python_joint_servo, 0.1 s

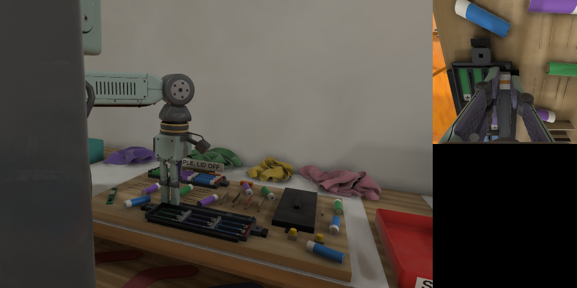R joints -63 98 86 113 81 91 45, 676 44 54, 0 0 -100, 100 -9 0, 14. Torso joints 619. Base. Camera 66 -214 316, 95 25 -20, 26 -96 5
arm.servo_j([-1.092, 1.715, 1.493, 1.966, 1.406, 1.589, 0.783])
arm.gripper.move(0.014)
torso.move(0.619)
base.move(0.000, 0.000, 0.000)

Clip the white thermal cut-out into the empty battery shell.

arm.servo_j([-1.090, 1.705, 1.510, 1.967, 1.421, 1.578, 0.781])
arm.gripper.move(0.008)
